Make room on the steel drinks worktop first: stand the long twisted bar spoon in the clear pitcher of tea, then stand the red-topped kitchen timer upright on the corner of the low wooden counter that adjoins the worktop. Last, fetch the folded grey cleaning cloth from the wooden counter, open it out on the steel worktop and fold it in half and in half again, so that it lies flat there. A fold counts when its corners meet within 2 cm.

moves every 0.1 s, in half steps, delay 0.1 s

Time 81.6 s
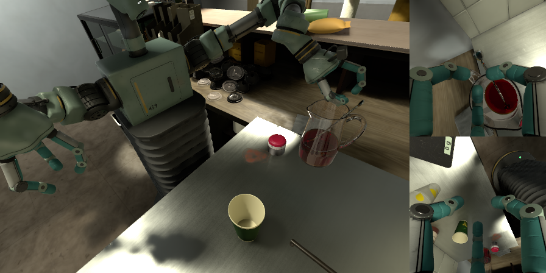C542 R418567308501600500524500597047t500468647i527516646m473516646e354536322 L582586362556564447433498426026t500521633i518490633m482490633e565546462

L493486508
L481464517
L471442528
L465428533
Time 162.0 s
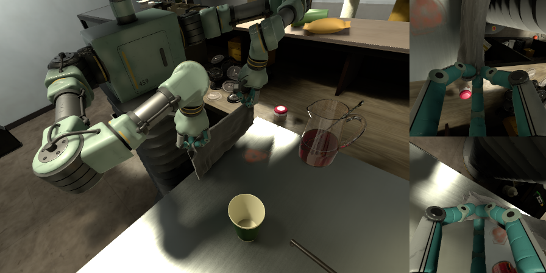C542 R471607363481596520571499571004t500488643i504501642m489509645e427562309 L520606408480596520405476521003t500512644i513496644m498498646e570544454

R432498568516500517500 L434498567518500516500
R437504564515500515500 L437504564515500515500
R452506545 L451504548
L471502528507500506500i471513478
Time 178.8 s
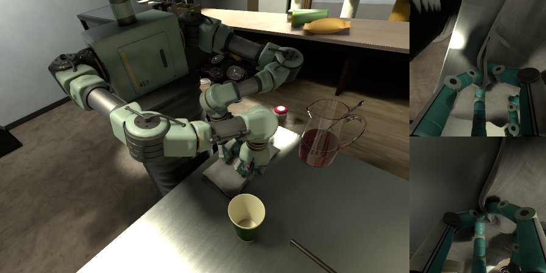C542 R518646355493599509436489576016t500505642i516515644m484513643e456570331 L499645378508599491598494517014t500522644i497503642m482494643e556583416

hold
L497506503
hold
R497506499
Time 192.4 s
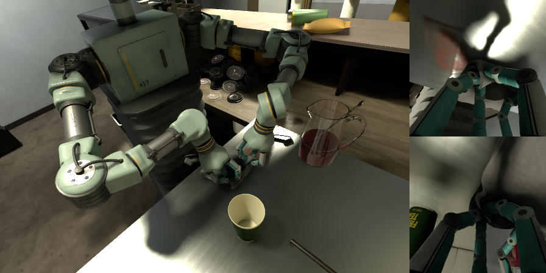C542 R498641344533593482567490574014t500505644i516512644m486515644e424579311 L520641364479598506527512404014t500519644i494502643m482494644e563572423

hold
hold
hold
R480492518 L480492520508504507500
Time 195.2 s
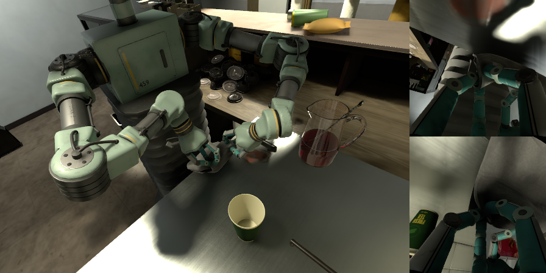C542 R484634356535592481567490574014t500505644i516512644m486515644e427569310 L507634377455576546500552415013t500519644i493501643m483494644e558572413

R546526451 L545524458468498477500
R547524453 L546522460464498473500
R545524454500500500500 L544522461460496470500
R548522455 L544520461457496469500
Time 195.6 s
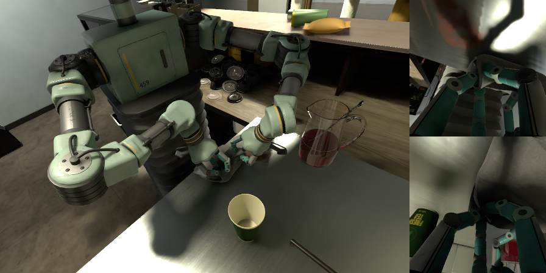C542 R492638349534592481567490574014t500505644i516512644m486515644e425572310 L514638370465588532507536407014t500519644i493501643m482494644e559571416

R542522457e499514503 L542520461458496471500
R530516469500500500500e501508502 L532514473469496479500
R516510482
hold
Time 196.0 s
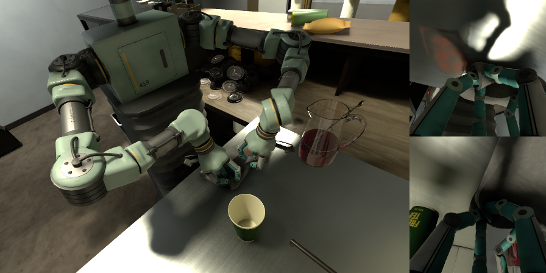C542 R498641343534592481567490574014t500505644i516512644m486515644e425573310 L520641364476596514512517402014t500519644i493501643m482494644e561571419

hold
R499500498
hold
R499500498501500502500t500516487i476483484m521481484 L498498501499500498500t500481490i481514479m526511483
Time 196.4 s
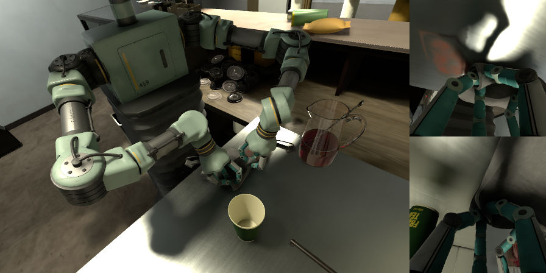C542 R498641343534592481567490574014t500505644i516512644m486515644e425573310 L520641364476596513512516402014t500519644i493501643m482494644e561571420

R497498499503500503500t500494498i490491494m507489494 L499498503497500497500t500494497i502502495m512503494
R497498499504500505500t500471503i508502501m490499501 L499496503496498495500t500510502i526487503m494492501
R497496497507500506500t500461504i514507502m484504502 L500496504493498494500t500516503i532484504m487489503
R497496497508500507500t500464502i516511503m482508503 L500496504t500517503i536481504m485489503
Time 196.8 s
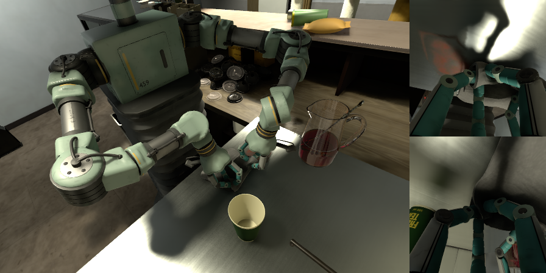C542 R498641343532593484567490574027t500482646i520511644m480512645e425573310 L520641364478597511513514402025t500527646i510494644m479489645e562571421

R497494499508500507500t500480500i516509503m489506502 L500494504494498496500t500511501i526486502m487491502
R496494500508500507500t500495499i513507502m496502501 L499494503494498496500t500503500i512494501m495497501
R496494500508500507500t500501500i510505502 L499494503494498496500i502499500m499500500
R496494500508500507500 L499494503494498496500t500498500m501501500
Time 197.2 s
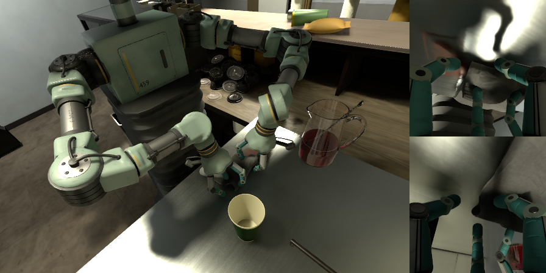C542 R497641342528595488567489573057t500464646i532519646m469518647e424572310 L521641364480598508515511402058t500536647i532481647m468481647e563570422

R497496499508500507500 L499494503494498496500i498501500
R497496497508500507500 L500494504494498496500m501501500
R497496499508500507500i502500501 L498496505494498496500
R496494500508500507500i501499500 L498496505494498496500
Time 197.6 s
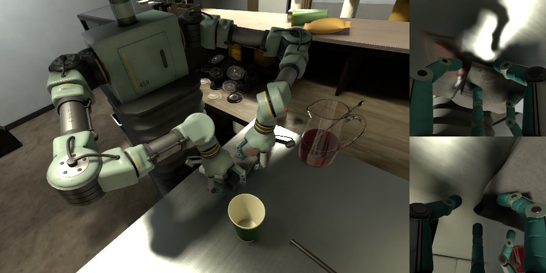C542 R497640342524597492568489573059t500465646i535521647m469517647e424572310 L521640365482598504516507402055t500535647i531482646m469482647e563570424

R497494499508498507500i499498500 L500496504494498496500
R496494500508498507500i498498500 L499494503496498495500
R497494497508498507500i497497500 L499494503496498495500
R497494497505500506500i497498500 L499494503496498495500
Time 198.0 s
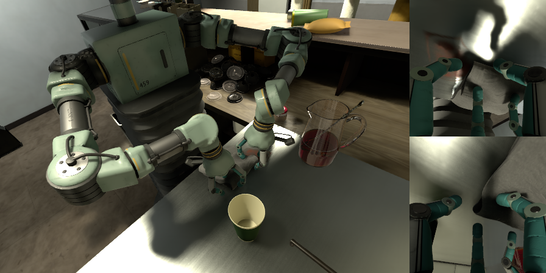C542 R497640342520598497568489573057t500465646i534519647m469517647e425571310 L521640365484599501517504402054t500535647i531483646m469483647e564570425

Ri497498499 L499496503
R496488500500500504500 L499486503498496495500
R492474501495496509500 L501466506501490487500
R487460501492494512500i499500500 L498448510502480479500t500495500i496502500m505503500
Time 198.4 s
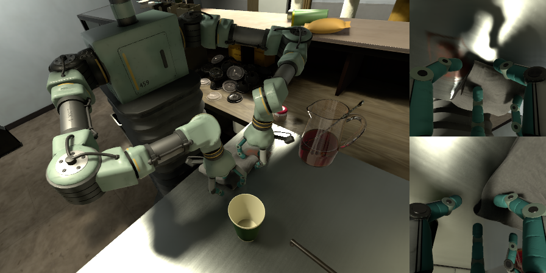C542 R496639342517599497568490573055t500465646i531517646m469517647e426570310 L522639365487599499519502402054t500535647i531483646m470483647e564569426

R482452504491492515500 L490440516502472475500
R470454502492488517500t500504500i496498500m505498500 L474448520503460477500t500495500i496502500
R457458502494482516500i496498500 L455462527503444483500t500499500i499501500m501500500
R437470502496472515500t500505500i496498500m505497500 L437480531503430492500t500493498i492505497m509505497
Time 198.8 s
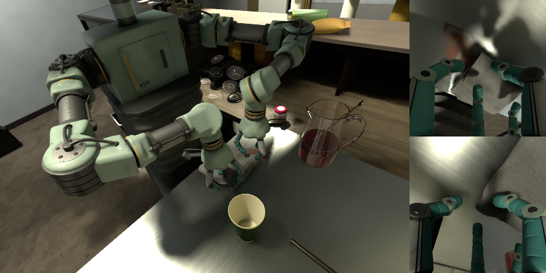C542 R493632342509599494564499577049t500467646i528516646m472516647e428562310 L519631368499600500538500407044t500530647i527485646m474485647e564564422

R418484502500464511500t500504500i496498500m504498500 L423492533501422497500t500498500i498501500m502501500
R402496502504458509500t500503499i495497498m505497498 L413500537500420500500t500494498i493504498m508505497
R396502503506456508500t500512496i485491494m516491493 L410502538500418500500t500502501i501499502m497499501
R394504504506454508500t500503499i495497498m505497498e427484478 L408504539500418500500i501499501
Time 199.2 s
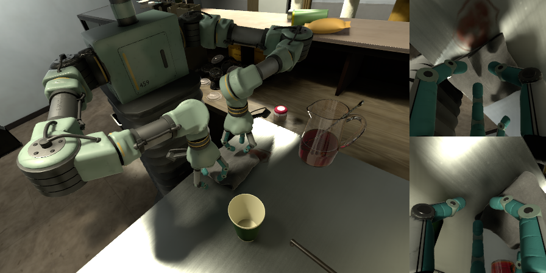C542 R479630342504600496546502589035t500473645i522513645m479512645e419558306 L507630373500600500573500431033t500525645i522488645m480489645e561569418

R394506504507454510500t500509497i489494496m511493495 L409504537500418500500
R412504504506462508500t500495503i507504504m491505504 L424504532500432500500
R443502504504476505500 L451502522500454500500
hold
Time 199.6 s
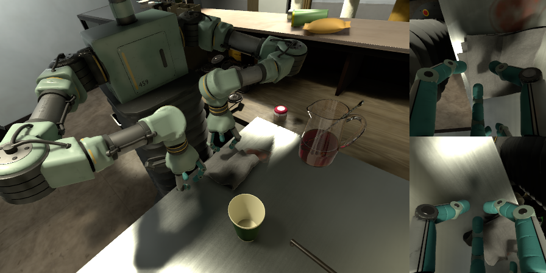C542 R465631342501600500526500597032t500475646i520512645m480511645e409556304 L495631378501600500593499464040t500528647i524486646m476487646e556576411

hold
R499498503t500499500
L499498503
hold
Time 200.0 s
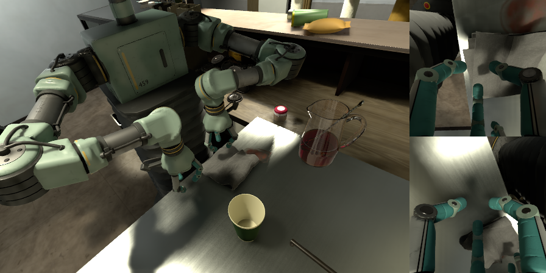C542 R464632342500600500525500597040t500472647i524514647m476514647e408556303 L494631379501600500595499467040t500528647i524486646m476487646e555577411

hold
hold
R499498503
L499498503
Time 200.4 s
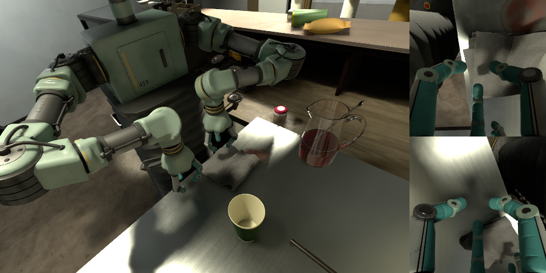C542 R464632342501600500525500597040t500472647i524514647m476514647e408556303 L494631379501600500595499467040t500528647i524486646m476487646e555577411

hold
hold
R541496512507508506500t500498500i502501500m498501500 L501496506t500495500i496502500m504502500
R582494522514518511500 L504494509497498499500
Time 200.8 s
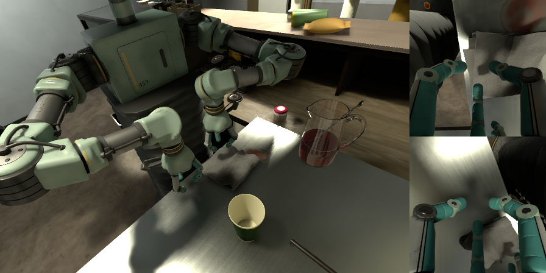C542 R465632343500600500525500597040t500472647i524514647m475514647e409556304 L494631379501600500595499467039t500527647i524486647m476487646e555577411

R620490532520526515500 L508494512496496500500t500498500i499501500m502500500
R635490536521530517500 L512494512496496500500t500493498i492505497m509504497
R637490537523530518500 L512494512496496500500t500499500i499501500m501500500
R630494536523530516500 L509494511495496498500t500494498i493504497m507504497
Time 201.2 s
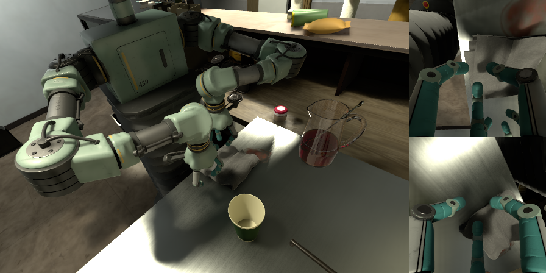C542 R484631348492599512540492592044t500470647i526515647m474515647e427559309 L496630380501600498595499469025t500521646i518490645m483490645e557577413

R610508530519524513500 L507494510495494498500t500502501i502499502m498499502
R585524523513518509500 L507494510i502499501m498499501
R556540517 L507494510497494497500
R535548509 L507492510495496498500
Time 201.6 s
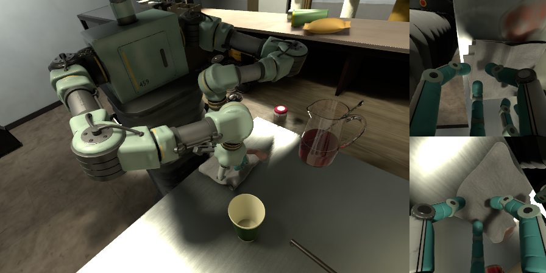C542 R500633352487597522550487586044t500470647i526515647m474515647e442563317 L497630382502600496596497472028t500522647i519489646m481489646e558576415

R518546505 L507492510495496498500
R507538501 L507494510496496500500
R501528502 L507494510496496500500
R499520498 L509496509495494498500
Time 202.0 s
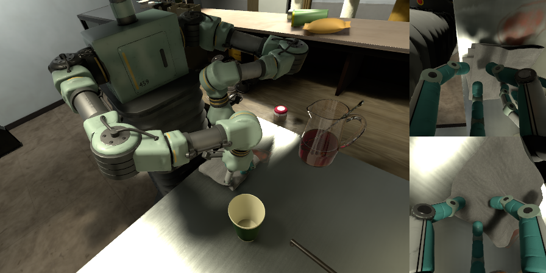C542 R502640353487597522551487585044t500470647i526515647m474515647e444568320 L499629383502600493597496474029t500522647i520489646m480488646e559576418

R503512492499506498500 L510498502494492496500
R510506482499510498500 L514502496492490497500
R513502475500514500500i501501500 L516506491492490497500
R517500468500516500500t500499500 L518508487490488498500
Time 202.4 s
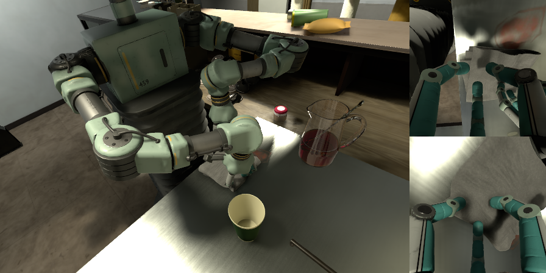C542 R504642351488597523554487583043t500471646i526515647m474515646e444569320 L501630383504599489598494479029t500522647i520489646m480488646e560576421

R517500468500516500500 L518508486489488496500
R517500468500516500500 L518508486489488496500
R517500468499516498500t500498501 L518508486489488496500
R515500469499516498500m499499500 L517506488489488496500
